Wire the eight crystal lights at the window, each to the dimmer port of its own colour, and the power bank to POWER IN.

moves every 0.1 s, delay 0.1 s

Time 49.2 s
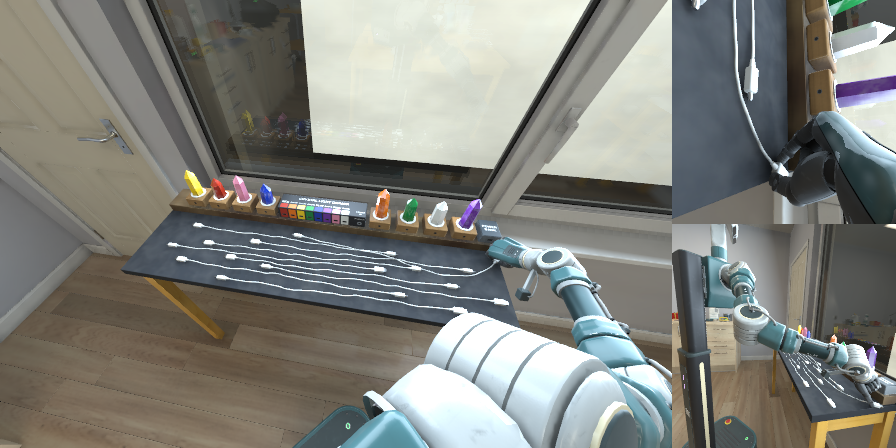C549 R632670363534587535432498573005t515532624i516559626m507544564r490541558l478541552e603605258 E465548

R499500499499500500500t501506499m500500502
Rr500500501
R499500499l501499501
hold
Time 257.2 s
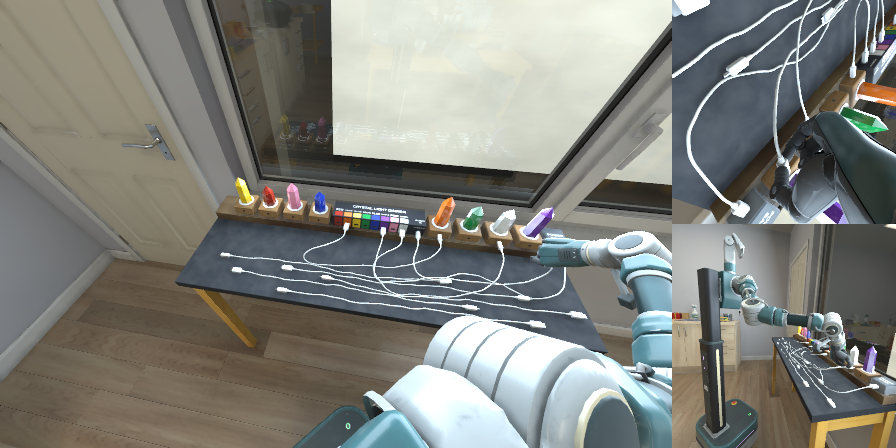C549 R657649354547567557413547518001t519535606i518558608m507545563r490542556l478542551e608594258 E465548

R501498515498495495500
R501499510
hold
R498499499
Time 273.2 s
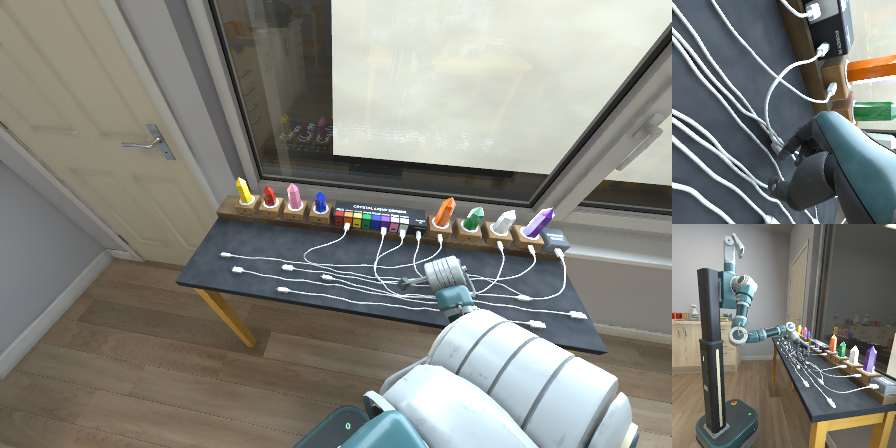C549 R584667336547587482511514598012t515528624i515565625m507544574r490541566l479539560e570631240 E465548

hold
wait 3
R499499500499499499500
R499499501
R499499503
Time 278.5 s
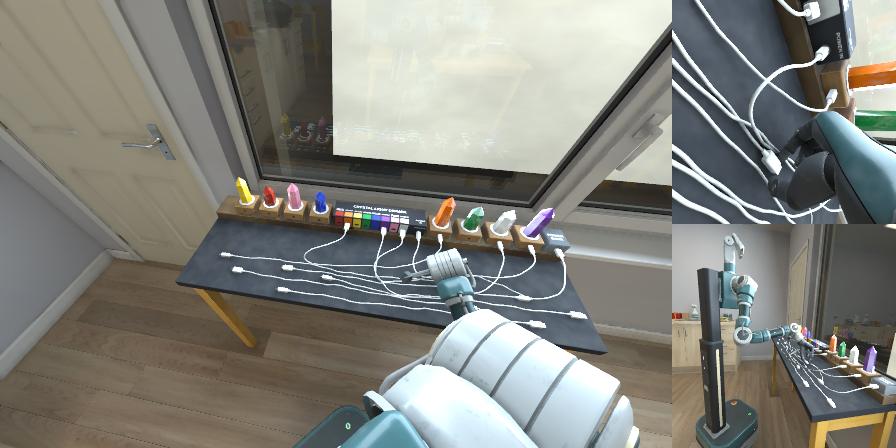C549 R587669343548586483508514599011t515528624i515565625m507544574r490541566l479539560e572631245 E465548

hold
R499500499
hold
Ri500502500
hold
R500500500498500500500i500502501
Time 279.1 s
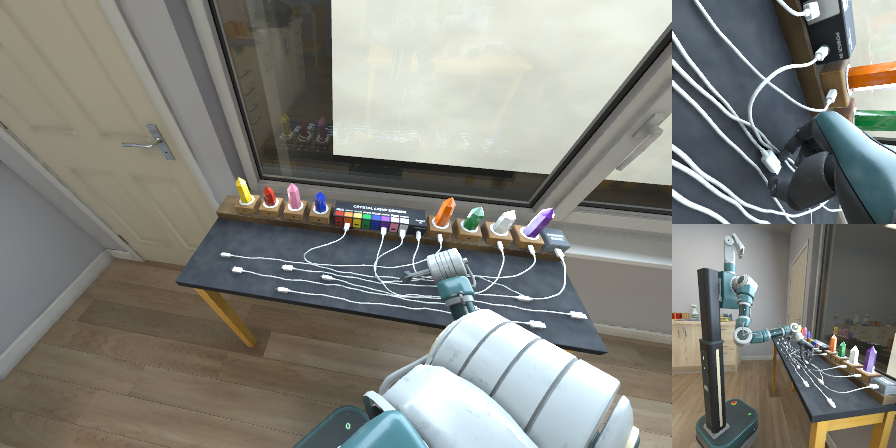C549 R587669343547586483508515599012t515528624i515565625m507544574r490541566l479539560e572631245 E465548

R500500502496500500500
R499501505493500500500
R499501507492500501500
R499501508494500501500
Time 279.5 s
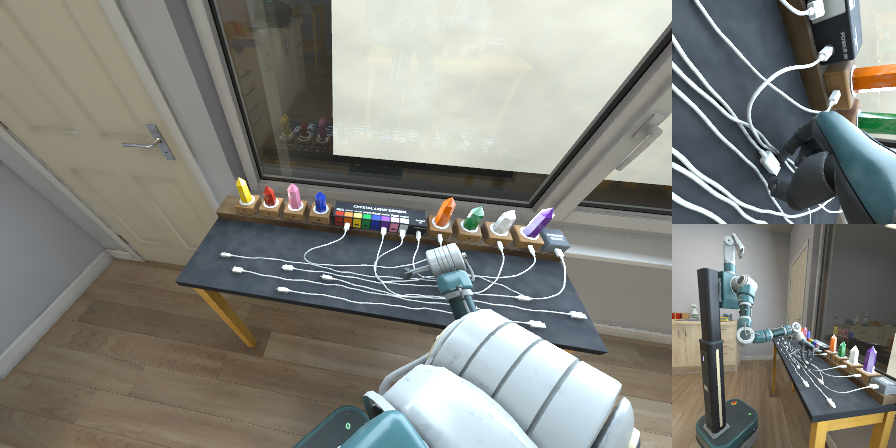C549 R587668344547585475508524597010t515528624i515562625m507544574r490541566l479539560e573631251 E465548

R499500508i499506501
R498500508
R497500508i499507501
R498500506i499507501
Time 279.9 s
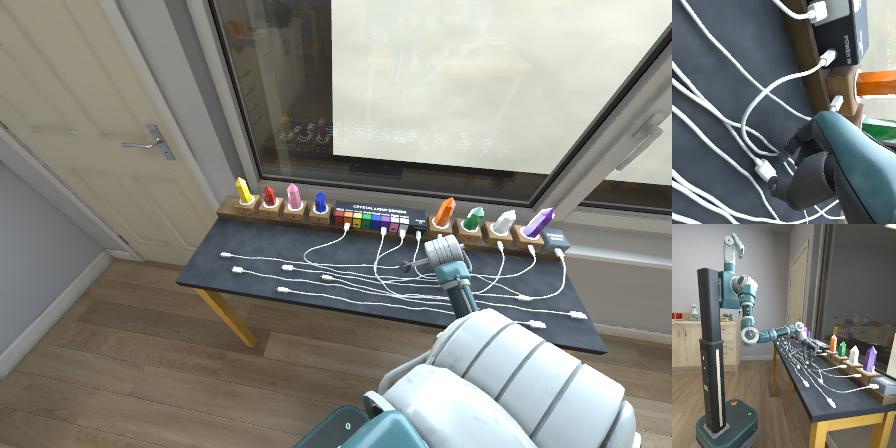C549 R586668348547585474508525597011t515528624i515564625m507544574r490541566l479539560e573631255 E465548

R499498504i499507501
R498496500502500500500
R496494497505500499500
R495495493507500499500i500502500
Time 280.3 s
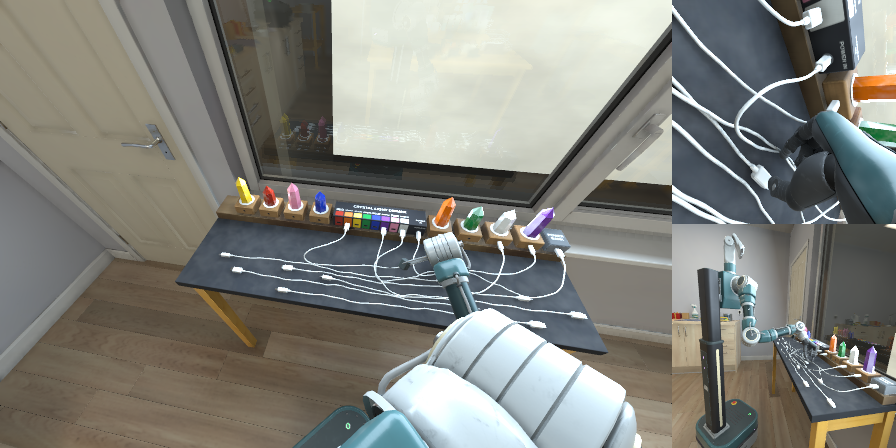C549 R586667347547585477508522597014t515528624i514570626m507544574r490541566l479539560e573631254 E465548

R494497489507500499500i500497499
R495499490506500500500i500496499
Ri500497500
hold
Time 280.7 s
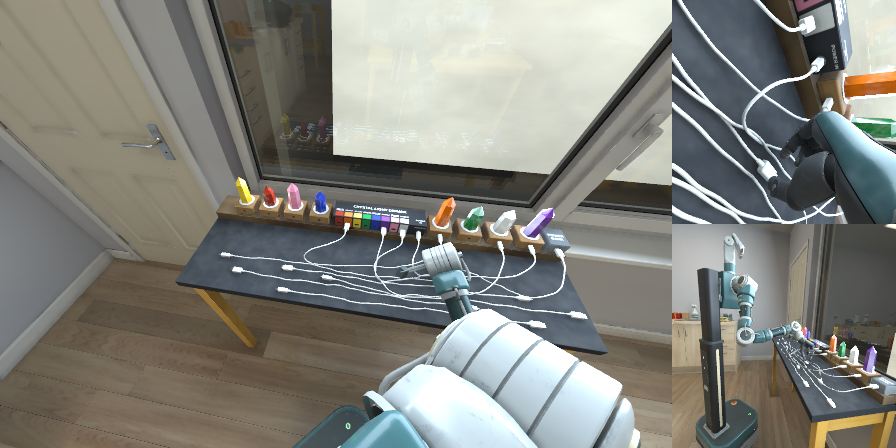C549 R584667345547587483508514599012t515528624i515567625m507543574r490541566l479539560e571632248 E465548

Ri500499500
hold
hold
R498499497
R497499495
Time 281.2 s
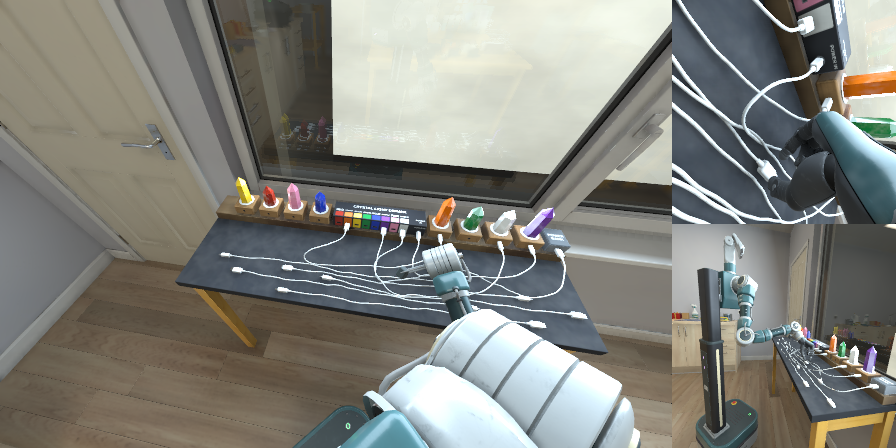C549 R584667345547587483508515599012t515528624i515566625m507543574r490541566l479539560e571632248 E465548

R497501494499500500500
R498503494
R498504495
R499504496
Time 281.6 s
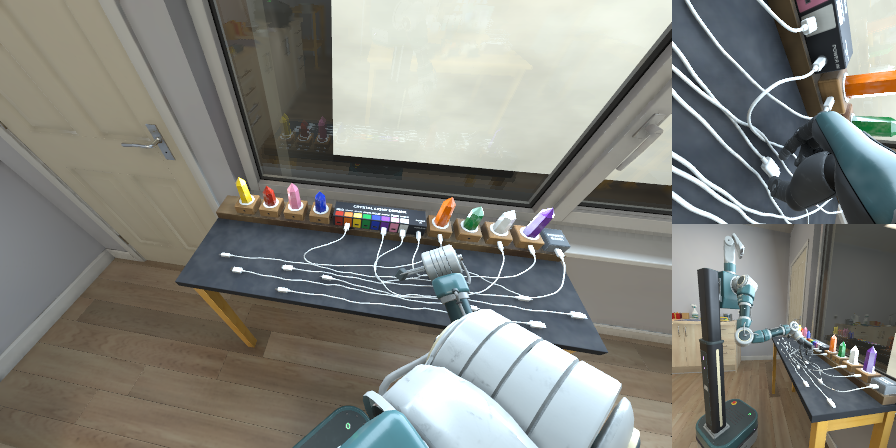C549 R584667343547586482508516598012t515528624i515566625m507543574r490541566l479539560e571632246 E465548

R499504497
R499504497
hold
R499501499
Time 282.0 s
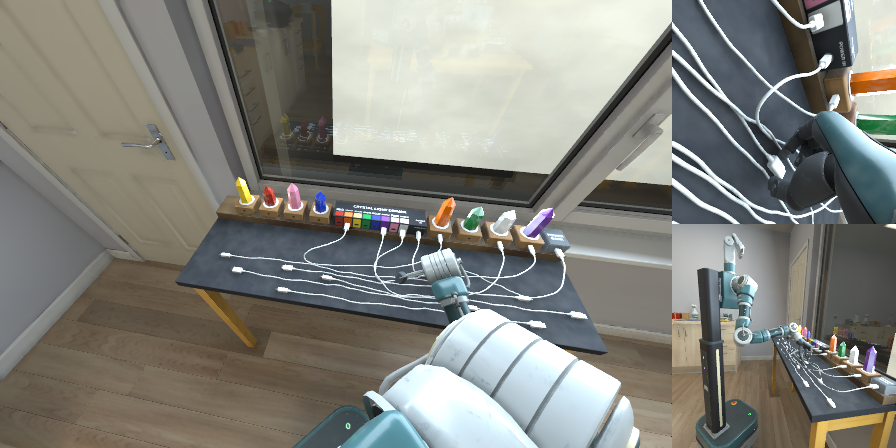C549 R583669342547586482508515598012t515528624i515566625m507543574r490541566l479539560e570632245 E465548

R499500501
R499500504
R500500505502500500500
R500500504504500499500
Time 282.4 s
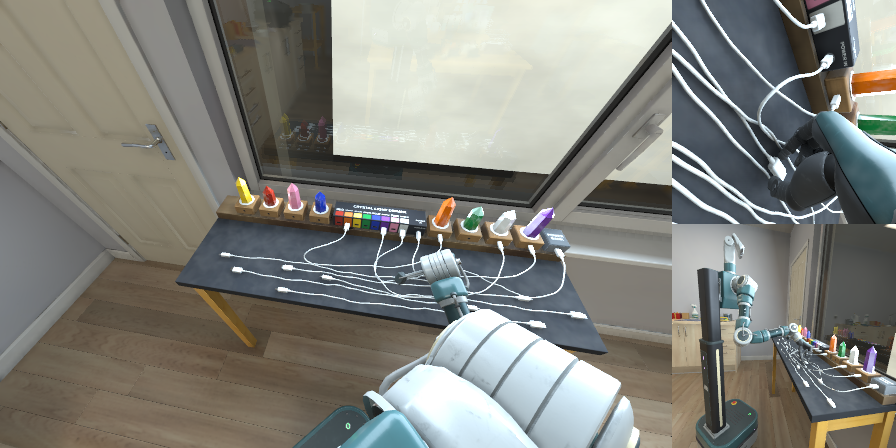C549 R583669343547586483508515598012t515528624i515566625m507543574r490541566l479539560e570632246 E465548

R500500502506500499500
R499500502507500499500
R499501501507500499500
R499501501507500500500
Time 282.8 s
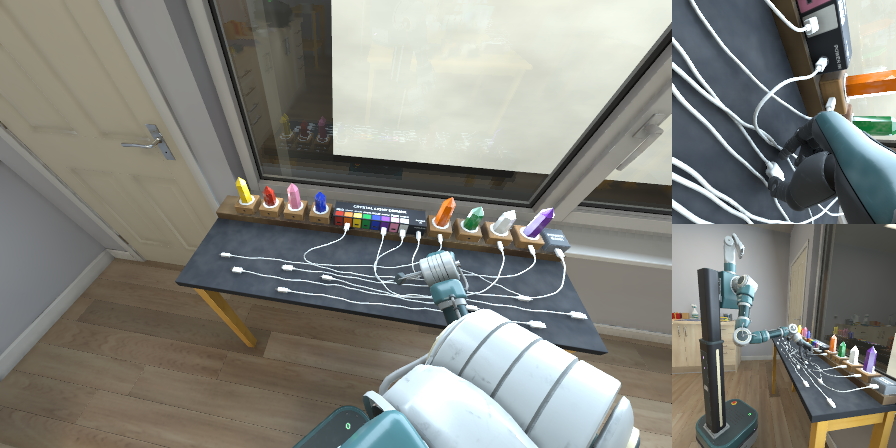C549 R584670345548587491509506599012t515528624i515566625m507543574r490541566l479539560e568632243 E465548

R499502501505500500500
R500503501
R500503500
hold
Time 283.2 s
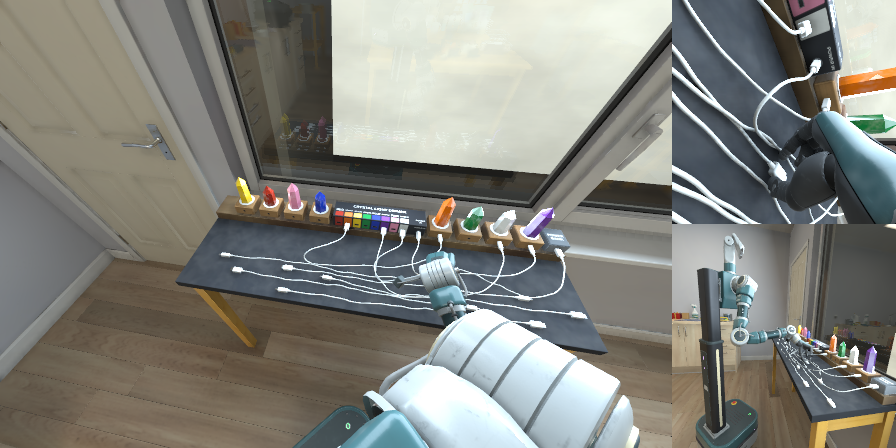C549 R584670345548587495509501600011t515528624i515565625m507543574r490541566l479539560e568633242 E465548

R499500500
hold
hold
hold
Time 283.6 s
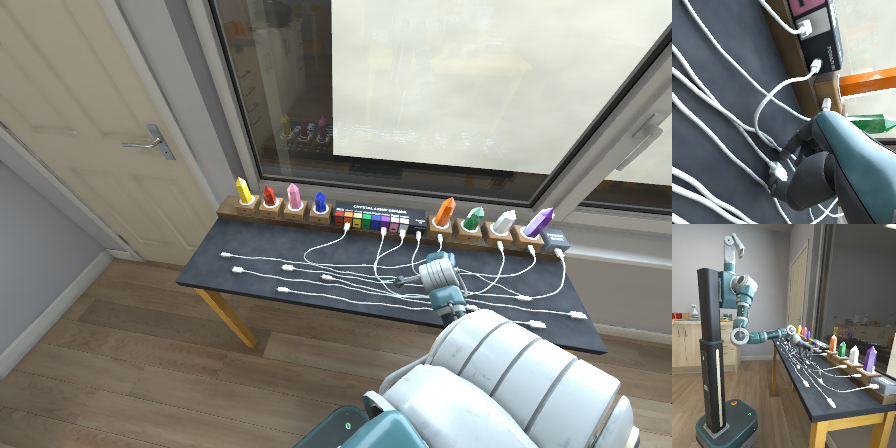C549 R584670345548587494509501600011t515528624i515565625m507543574r490541566l479539560e567633242 E465548

Ri500502501
hold
R499500499t500503500i500498500
R499501499t500504500i500495500e505498500
R498501498e508496500
Rt500504500i501494500
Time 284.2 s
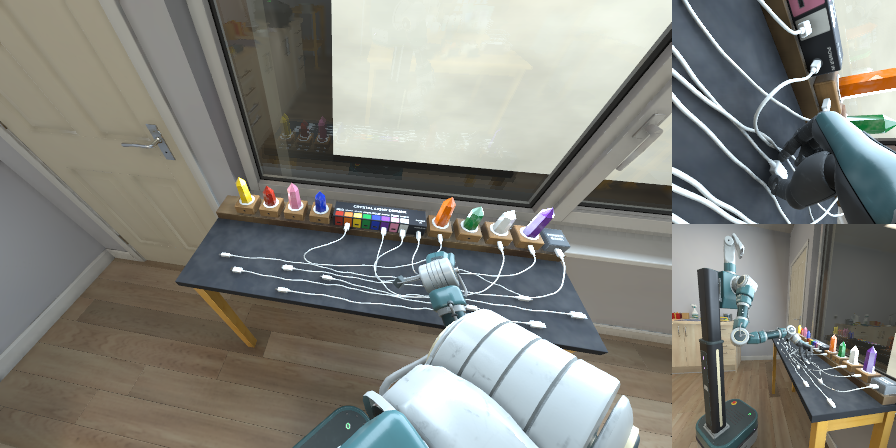C549 R583670345548587495509501600007t515531624i515562626m507543574r490541566l479539560e569632241 E465548

Ri501493499
Rt500501500i500496499
Rt501505499i502491498r500500499
Rt501511497i502486496m500500497r500500497l500500497
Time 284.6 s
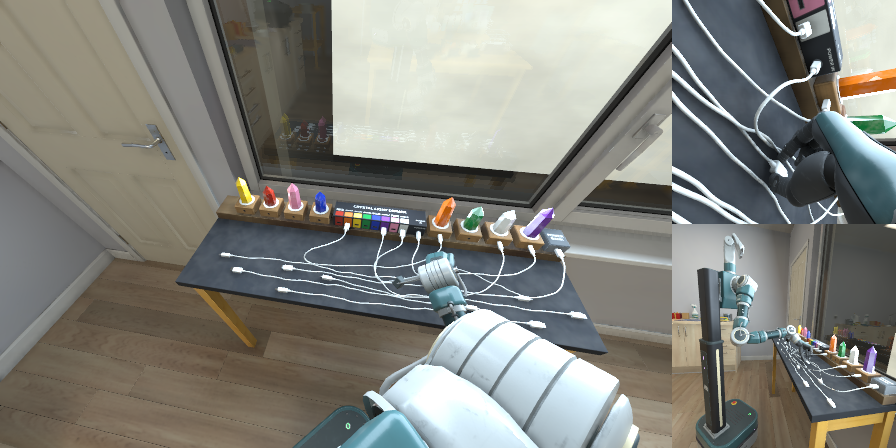C549 R583670345548587495509501600006t515532624i515561626m507544574r490541566l479539560e569632241 E465548

Rt502516495i503481493l501500497
Rt502516495m500500497r500500497
Ri503482493m500500497r500500497l501501498
Ri503483494m500500497r500500497l500500498
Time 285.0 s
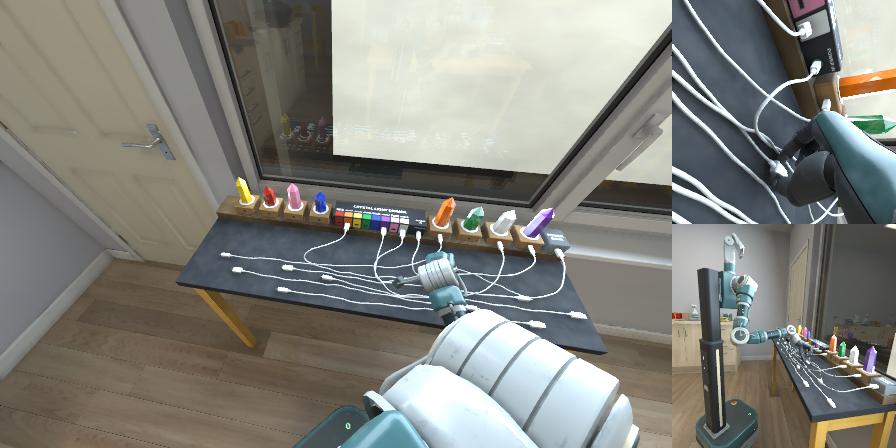C549 R583670345548587495509501600004t515532624i516559626m507544570r490540562l479540556e569632241 E465548

Rt501512496i502486495m500500497r500500497l500500498
Rt501510497i502489496m500500497r500500497l500500498
R500502499t501508498i502490497m500500497l500501498
R500503499t501507498i502491497m500500497r500501498l500501498
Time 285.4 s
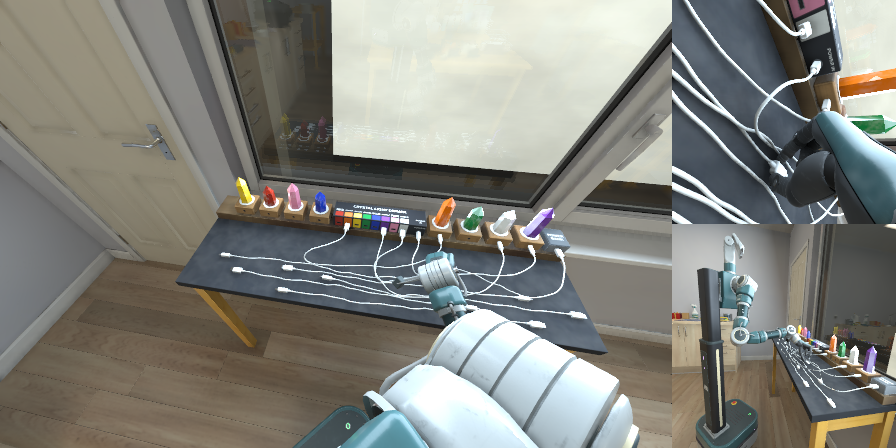C549 R583670345548587495509501600005t515532624i516559626m507544566r490540559l479540553e569632241 E465548

R500505499i501492498m500501498
R499506499t500507499r499501499
R499500500500500500500i501493498m500500501
R500500499t501507498r500501501l500500501
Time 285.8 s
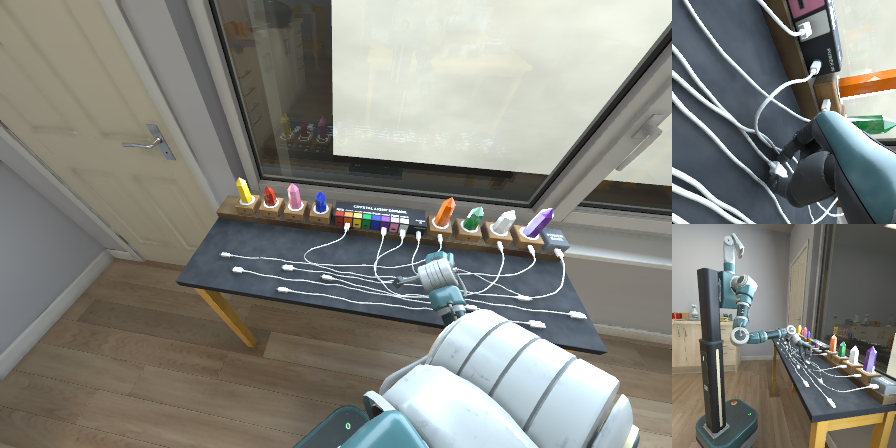C549 R583670346549587495509501600006t514531625i516558626m507545565r490541558l478541552e569632242 E465548

R500500499t501507498
Rm499500501r500500501
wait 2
Rm500500501l501500501
Rt501509498i502490497
Ri501491497m500500499l501500500
R499501498r500501499l500500499
hold
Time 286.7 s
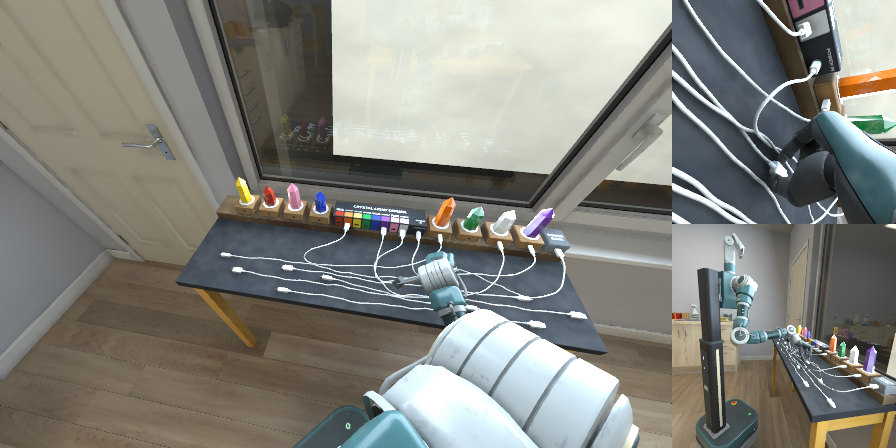C549 R583670345549587495509501600005t515531625i516559626m506544566r490542559l479541554e569632241 E465548

Rt501510498i502490497m500500499r500501498l500500499
R500501499499500500500t501511497i502488496m500500498l500501499
Rt501513497i502486496m500501498r500501498l500501498
Rt502514496i503485495
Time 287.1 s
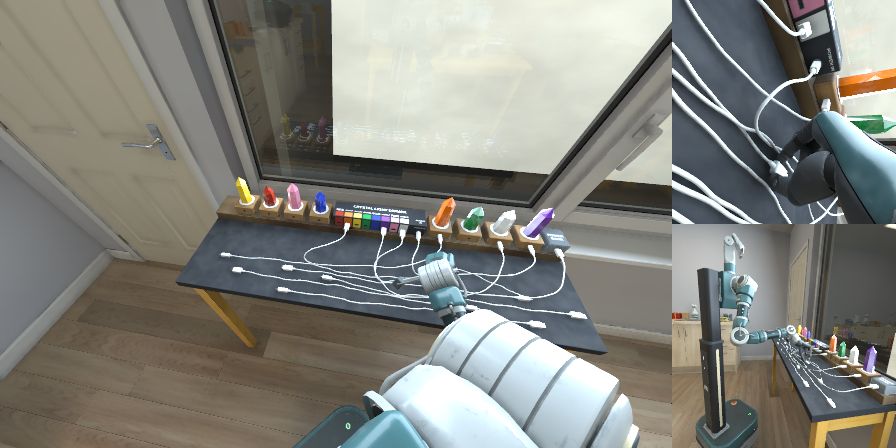C549 R583670345549587495509501600005t515532625i516559626m506544564r490543557l478541552e569632241 E465548

Rt502516495i503483494
Rt502517494i503482493m500500499
R499496499
R500485499
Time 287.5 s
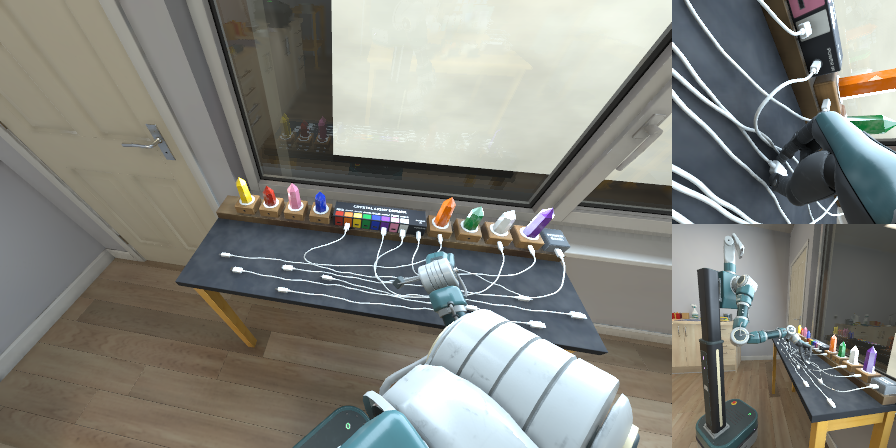C549 R583670345548587494509502600005t515532624i516558626m506545563r490543556l478542551e569632241 E465548

R500474500500495500500t502515496i503485495
R500470500501488500500t501510498i502489497r500500499
R499470499501482500500t501508498i502491497
R497469500501480500500t501509497i501490496m500500501r500500501
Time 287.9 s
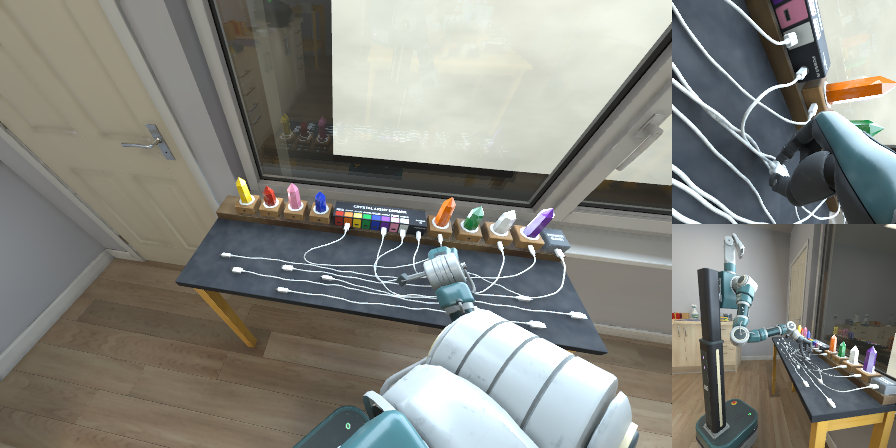C549 R583661345549587500498501600005t515532625i516559626m506545563r490543556l478542551e577627239 E465548

R491472505500479500500i501491497l501500501
R484479511500479500500
R478488516500479500500t501509498
R474496517500480500500
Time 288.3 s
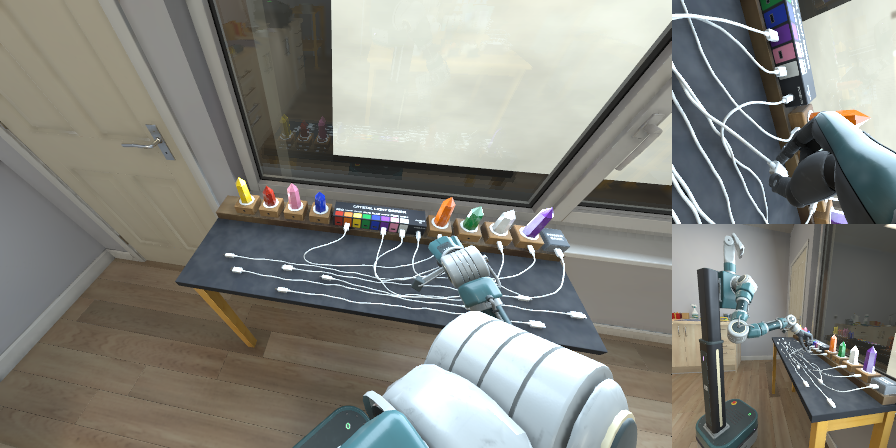C549 R579651349547587515469501595005t515532624i516559626m506545564r490543557l479542552e589619242 E465548

R473500518500480501500
R473501518501479501500
R474500519501479500500t501510498i501490497r500499500
R474500519501479500500t501511497i501488496r500500499
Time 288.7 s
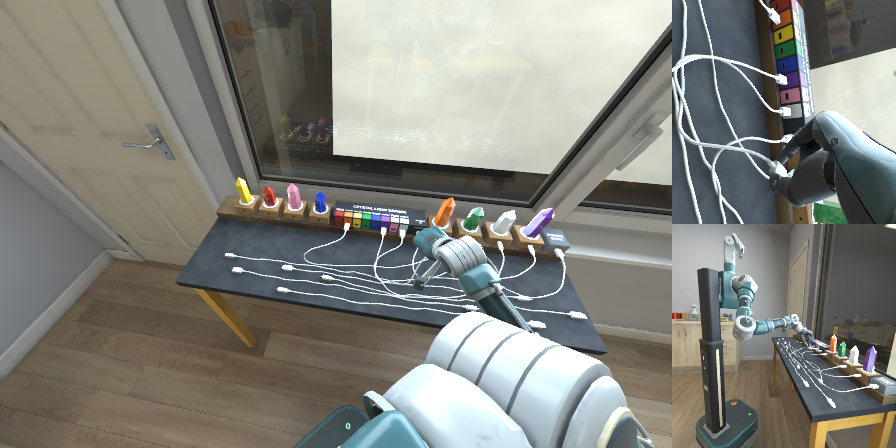C549 R568651357540587528443500582006t515532625i516559626m506545564r490543557l479542552e596613250 E465548

R474500519501480500500t501510498i501490497
R475501518500480501500
R476501518500479501500t501509498
R478502517501479500500i502489497e514476532
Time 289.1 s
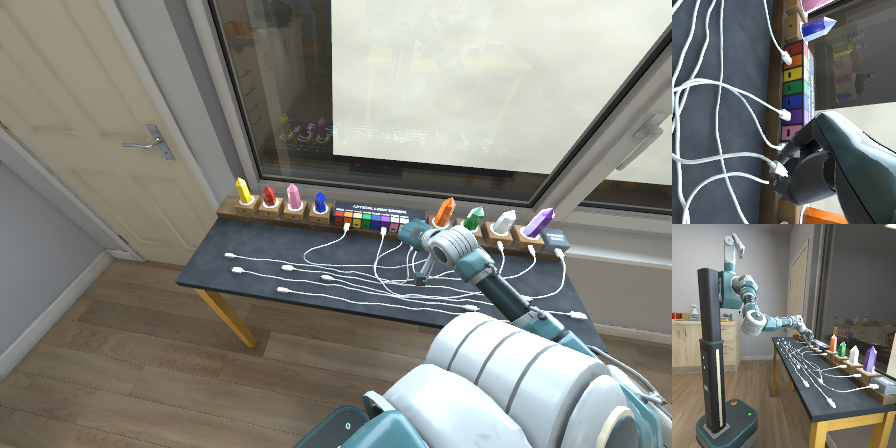C549 R557651366529587539420499560005t515532625i516559626m506545564r490543557l479542552e602605262 E465548

R480504515501479500500t501511497i502488496e511476531
R483506513500480500500t501513496i502486495m500500499l500500499
R489509511500480500500t502511497i502488496
R494513509500480500500t502513496i502487496e507474528
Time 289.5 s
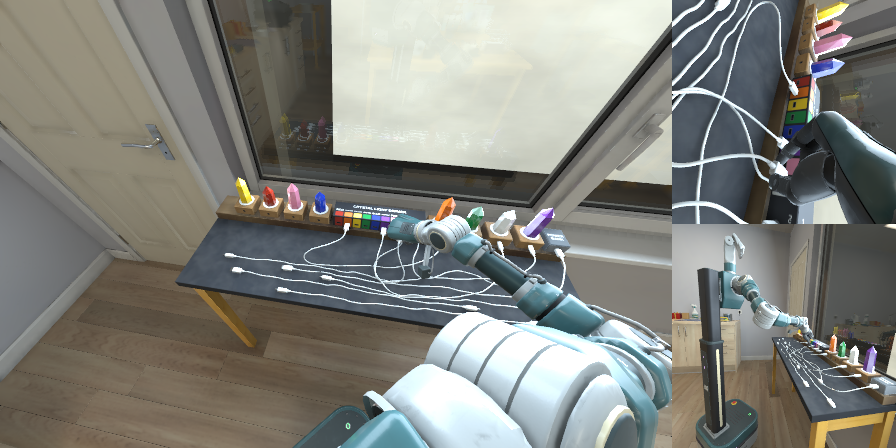C549 R550653371518587546408499538005t514532625i516558626m506545563r490543556l478542551e606595274 E465548

R499515506501483500500t502512496i502489496e502485520
R500514505501489501500t501509497i501491497
R500511502m500500501l500500501
R499506500t501509498r500500501
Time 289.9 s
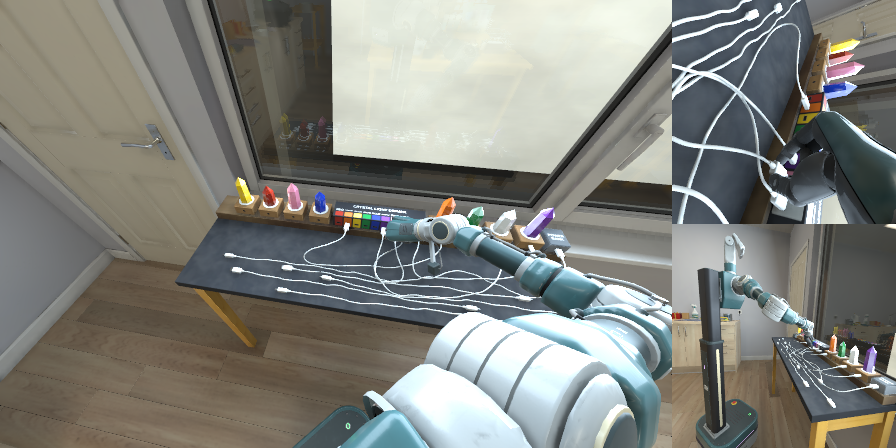C549 R549658374508587550402498518005t515531624i516559626m506545563r490543556l478542551e606591280 E465548

hold
R499499499
R499499499
R499499500
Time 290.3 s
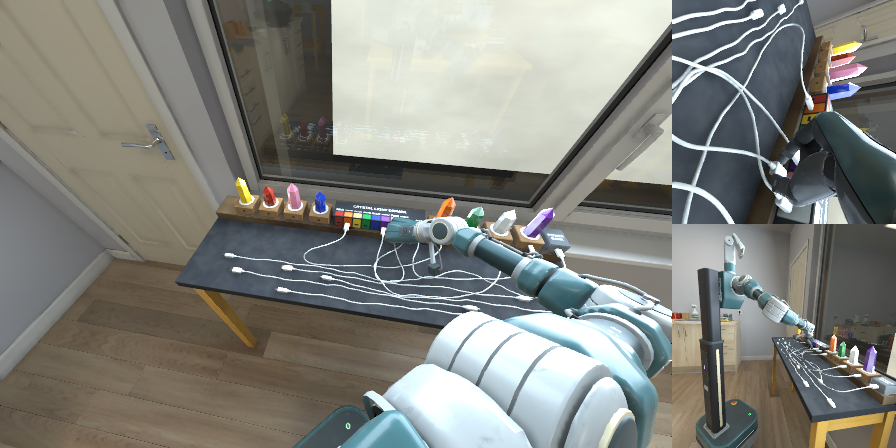C549 R548659375507587550402498518006t514531625i516559626m506545564r490543557l478542552e606592280 E465548

R498497502500501499500
R497495504499502499500
R496494505499503499500
R497495504499503500500
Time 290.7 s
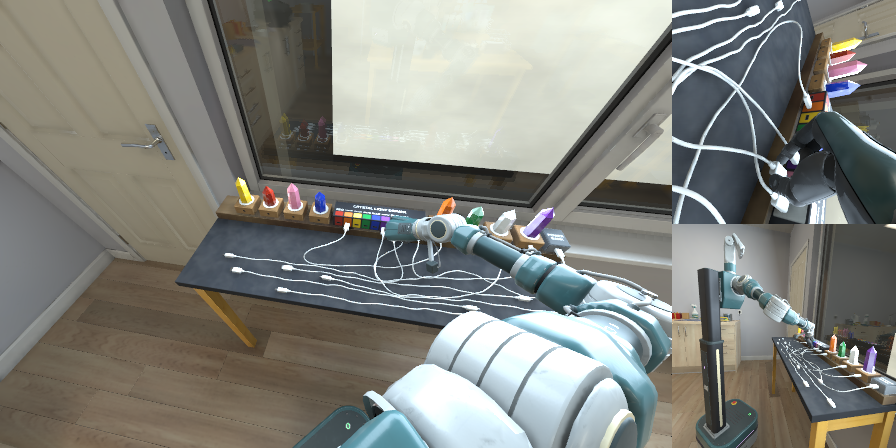C549 R548658376510587548402499521006t514531625i516559626m506545564r490543557l478542552e605591282 E465548

R498496502500502500500
R499498502
R499499502
R500499502
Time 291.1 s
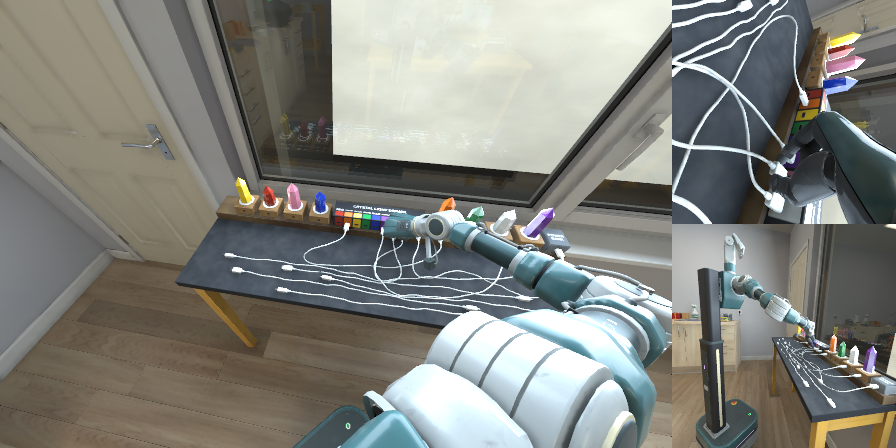C549 R548657378510587548403499522006t514531625i516559626m506545564r490543557l478542552e605590283 E465548

R500499502
R500499502
R500499502
R500499502t501511497i502489497
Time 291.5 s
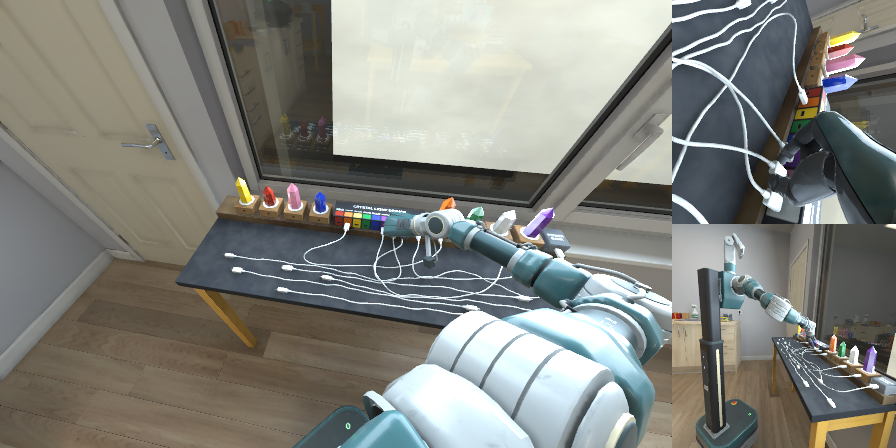C549 R548657379510587548403499522006t515531625i516558626m506545564r490543557l478542552e605590284 E465548

Rt500513496i502488496r499500499
R500500502t500514496i502486495m500500499l500500499
Rt500515495i502484494
Rt501517495i503483494r500500499
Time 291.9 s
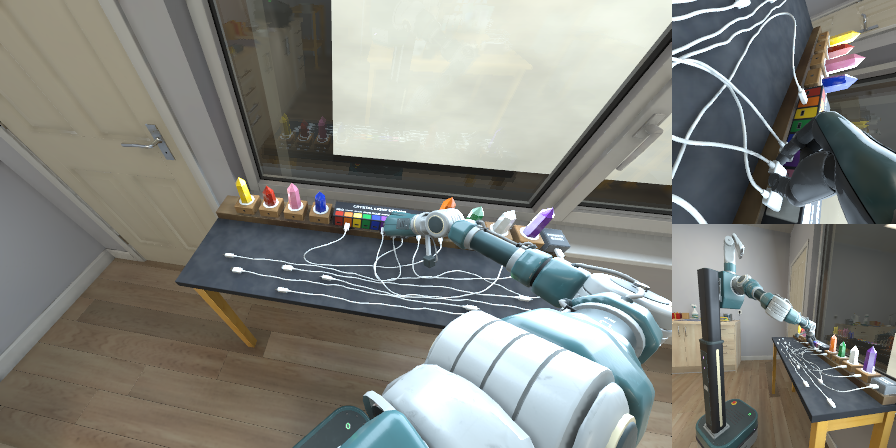C549 R548657379510587548403499522005t515531625i516558626m506545563r489543556l478542551e605591285 E465548

Rt500518494i503483493
hold
R500499503
R500499504500499499500
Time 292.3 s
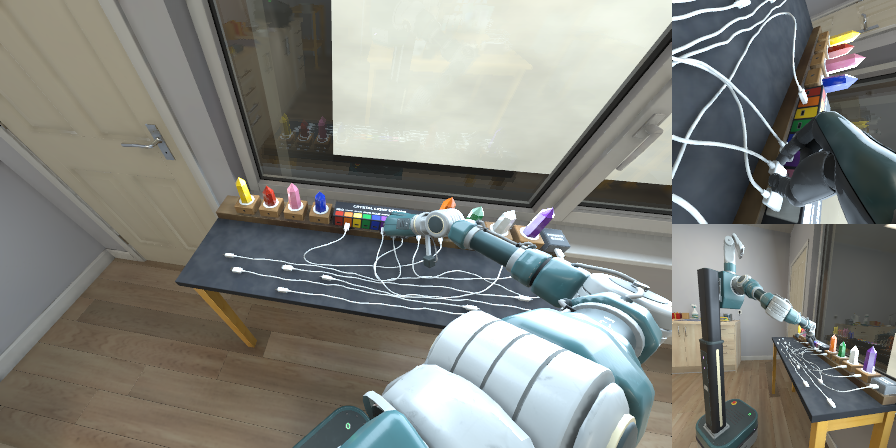C549 R548658379510587548403499522005t515532625i516558626m506545563r490543556l478542551e605591285 E465548

R501499505501498499500
hold
hold
R500499504
